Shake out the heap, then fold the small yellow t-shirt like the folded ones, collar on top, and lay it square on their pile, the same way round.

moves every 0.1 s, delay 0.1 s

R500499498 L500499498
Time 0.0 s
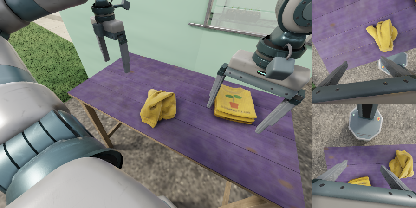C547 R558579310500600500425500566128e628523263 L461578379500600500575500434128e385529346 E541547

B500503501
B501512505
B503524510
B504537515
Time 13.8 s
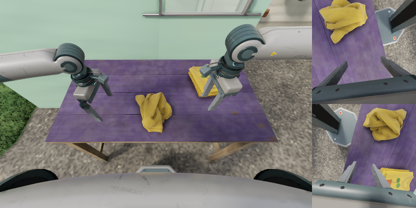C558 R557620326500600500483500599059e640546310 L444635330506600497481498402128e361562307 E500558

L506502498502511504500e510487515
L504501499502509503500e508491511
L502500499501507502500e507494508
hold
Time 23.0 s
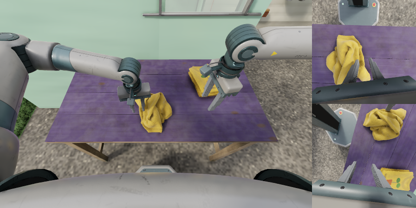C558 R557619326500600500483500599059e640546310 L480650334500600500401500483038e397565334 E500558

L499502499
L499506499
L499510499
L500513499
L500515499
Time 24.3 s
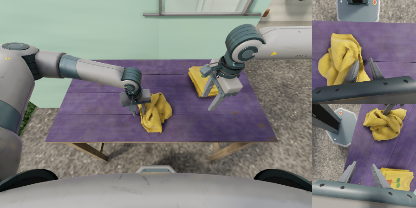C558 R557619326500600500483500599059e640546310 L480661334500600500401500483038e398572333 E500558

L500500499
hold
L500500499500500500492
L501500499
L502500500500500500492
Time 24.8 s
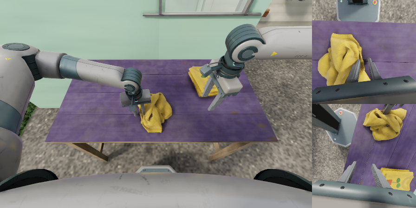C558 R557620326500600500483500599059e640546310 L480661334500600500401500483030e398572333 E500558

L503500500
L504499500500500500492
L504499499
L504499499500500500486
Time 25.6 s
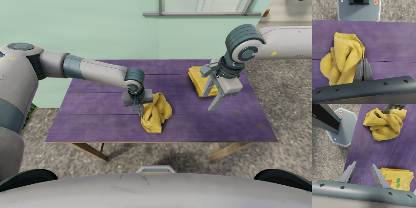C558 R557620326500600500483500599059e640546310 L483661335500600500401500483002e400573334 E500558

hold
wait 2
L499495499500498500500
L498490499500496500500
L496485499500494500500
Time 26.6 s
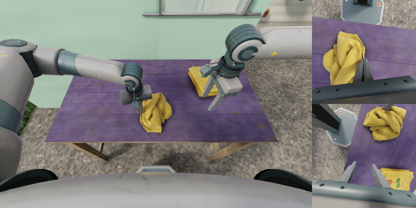C558 R557620326500600500483500599059e640546310 L480653334500600500404500471002e397569333 E500558

L484483496500489500500
L483486496500490500500
L483489495500490500500
L484492495500491500500
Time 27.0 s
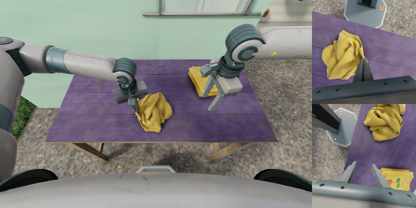C558 R557619326500600500483500599059e640546310 L475648333500600500409500459002e391566331 E500558

L487494495500493500500
L491497497
hold
hold
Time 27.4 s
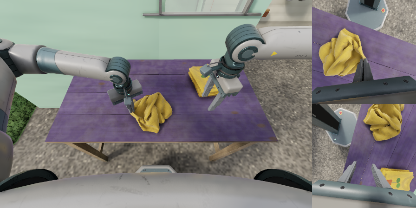C558 R557619326500600500483500599059e640546310 L472647332501600500411501454002e388566329 E500558

L500499499
hold
L500498499500499500500
L498494499500497500500
L496489499500494500500e496492499
L494484499500491500500e493488498
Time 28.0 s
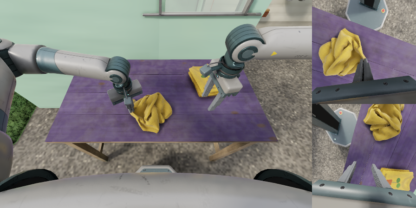C558 R557620326500600500483500599059e640546310 L471646332500600500412500452002e388565329 E500558

L492480499500490500500
L491477499500488500500
L490475499500487500500
L489473498500485500500
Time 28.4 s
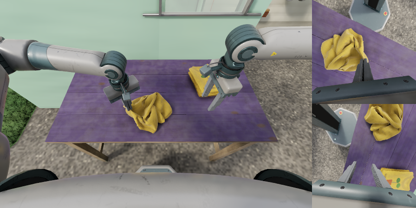C558 R557620326500600500483500599059e640546310 L469641332500600500418500443002e385561328 E500558

L487472499500483500500
L486471498500482500500
L485470498500481500500
L484470499500481500500
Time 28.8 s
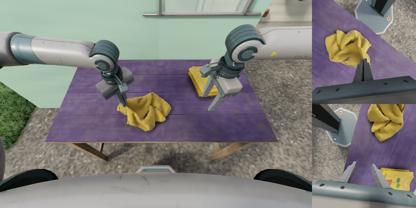C558 R557620326500600500483500599059e640546310 L465630332501600501432501427002e379554325 E500558

L483471499499480501500
L482472499499480501500
L482473498500480501500
L482474498500481500500
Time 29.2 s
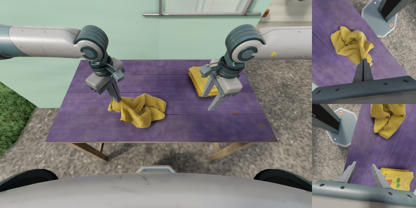C558 R557620326500600500483500599059e640546310 L459621332500600500451500413002e374549321 E500558

L482476498500481500500
L481478499500482500500
L482480499500482500500
L483481499500483500500e486488486
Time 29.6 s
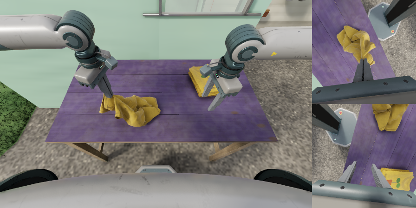C558 R557620326500600500483500599059e640546310 L453613332500600500472500404002e369544316 E500558

L484484499500484500500e488489487
L486486499500486501500
L487488499500488501500
L489490499500490500500
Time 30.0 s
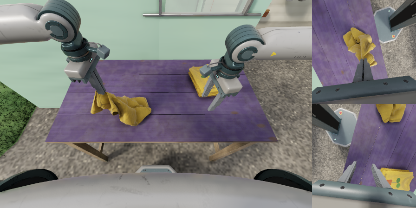C558 R557620326500600500483500599059e640546310 L447608332500600500490500401002e365541312 E500558

L490492499500491500500
L493495499
hold
hold
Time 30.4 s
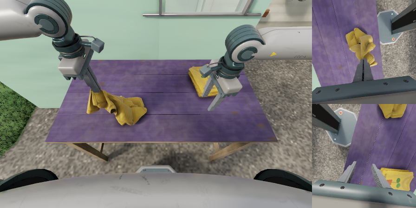C558 R557620326500600500483500599059e640546310 L444605332500600500499500400002e363540309 E500558

hold
hold
hold
hold
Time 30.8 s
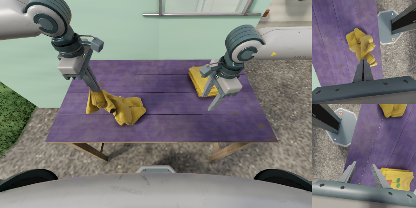C558 R557620326500600500483500599059e640546310 L444605332500600500499500400002e363540309 E500558

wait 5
R495499499500500502500
R489500499500501505500
R482500498500501508500
R479500498499501511497
R475499498499501513500
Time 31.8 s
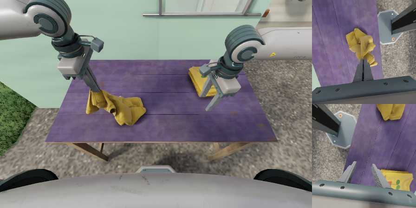C558 R553620326494600500484499599057e640548310 L444605332500600500499500400002e363540309 E500558

R473499497499501514500e504509496
R470499497499502515500e504510496
R467499497499502517500e504513495
R464499497498502518500e503516496
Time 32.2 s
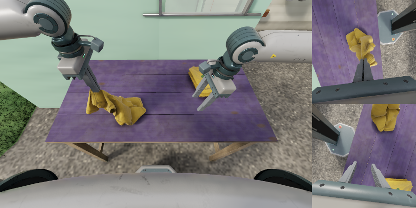C558 R544620326478597499486498599056e642551309 L444605332500600500499500400002e363540309 E500558

R462499497498502519496e503519496
R461499497498502520500e502520496
R459498497499502521500e503523495
R459497497499503522500e502525494
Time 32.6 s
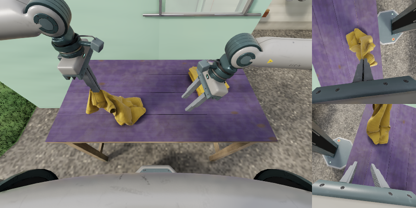C558 R530620325456590497489498599052e642557308 L444605332500600500499500400002e363540309 E500558

R458497496499503522496e501526495
R458496496498503522500
R458496497498502522500
R459496497498502522500 L500499499
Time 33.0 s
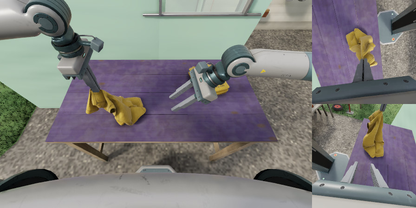C558 R516619324435576497493497600048e642567307 L444605332500600500499500400002e363540309 E500558

R460496497498502522496
R461496497499502521500
R463496497499503520500e490531499
R465496497499503519500
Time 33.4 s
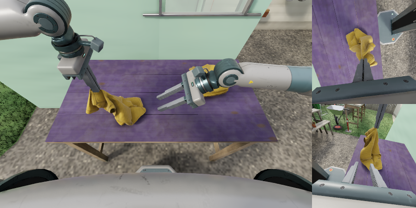C558 R502618324418557497495498600044e639578306 L444605332500600500499500400002e363540309 E500558

R467495497499502518500
R470496497499502517500
R472496498499502516497
R475496498499502514500
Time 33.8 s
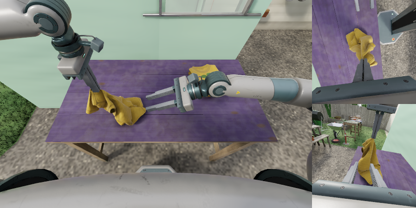C558 R491617323408539499498499600043e635588306 L444605332500600500499500400002e363540309 E500558

R477496498499501513500
R481497498499501511500
R484498498499501509500
R490498498
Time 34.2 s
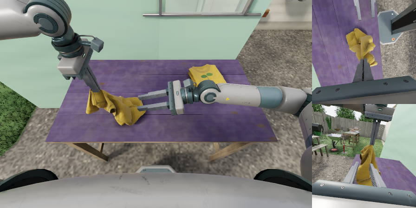C558 R483616323403525500500500600041e631596305 L444605332500600500499500400002e363540309 E500558

R495498498500501503500
hold
R500499498
hold
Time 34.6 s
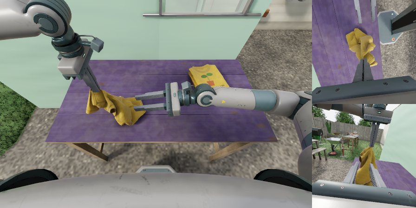C558 R481616323402521501501500600041e630597305 L444605332500600500499500400002e363540309 E500558

hold
L501493499
L501485500501500500500
L502477501502500500500
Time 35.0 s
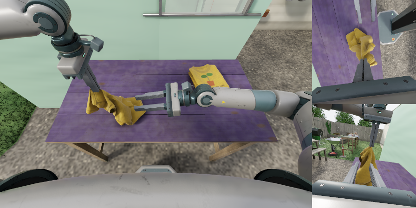C558 R481616323402521501501500600041e630597305 L444604332500600500499500400002e363540309 E500558

L502473502
L502469502502500500500
L502465502503500500500
L502460502503500500500
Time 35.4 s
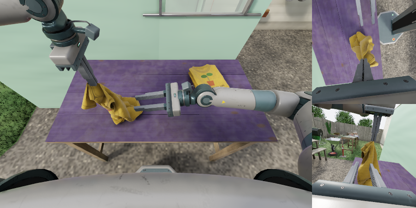C558 R481616323402521501501500600041e630597305 L445595333500600502499502400002e363536309 E500558

L502458502503499500500e506476499
Re499497503 L503455503503499500500e506474499
L503453503503500500500e507474499
L503452503504500500500e508475499
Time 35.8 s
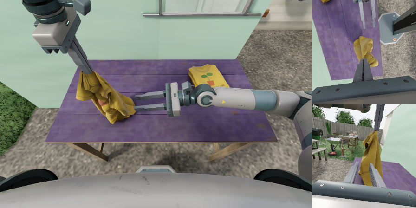C558 R481616323402521501501500600041e630597305 L445579334500600507500507400002e365526308 E500558

L503451503504500500500e509475499
L503452503504500501500e509475499
L503452503503500500500e509475498
L503453503503500500500
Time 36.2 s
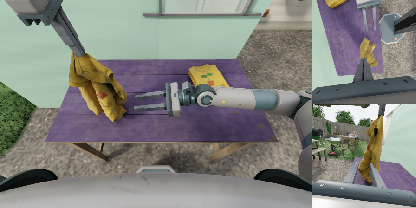C558 R481616323402521501501500600041e630597305 L446564336500599511499511401002e367519308 E500558

L503455503503500500500e509472495
L503458503504500500500e508469491
L502461502e508471490
L502464501503500500500e507473490
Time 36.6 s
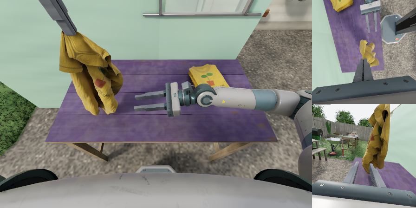C558 R481616323402521501501500600041e630597305 L447547337500599514499514401002e370507304 E500558

L502468501503500500500e507475489
L502473502e506478491
L501478501502499500500
L501485500
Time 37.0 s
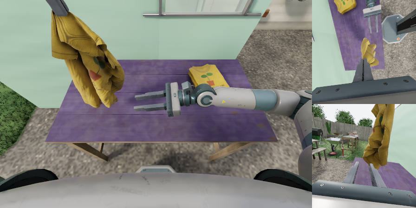C558 R481616323402521501501500600041e630597306 L448538338500599517499517401002e372499301 E500558

hold
hold
hold
hold
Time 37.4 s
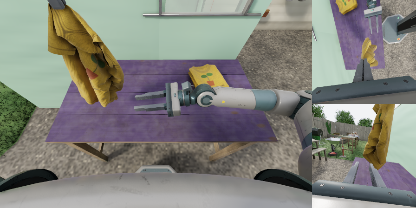C558 R481616323402521501501500600041e630597305 L448536338500599517500517401002e373498301 E500558

hold
hold
hold
hold
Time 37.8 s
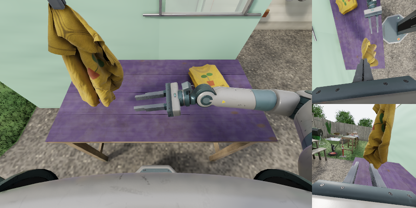C558 R481616323402521501501500600041e630597305 L448536338500598517500517402002e373498301 E500558

hold
hold
hold
hold
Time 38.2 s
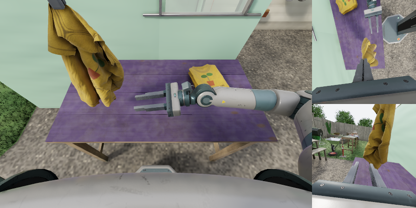C558 R481616323402521501501500600041e630597305 L448536338500598517500517402002e373498301 E500558

hold
hold
hold
hold
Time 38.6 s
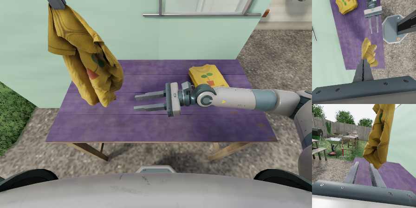C558 R481616323402521501501500600041e630597305 L448536338500598517500517402002e373498301 E500558

hold
hold
hold
hold
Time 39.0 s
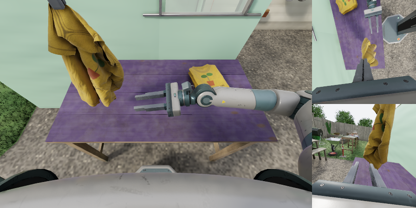C558 R481616323402521501501500600041e630597305 L448536338500598517500517402002e373498301 E500558

hold
hold
hold
hold
hold
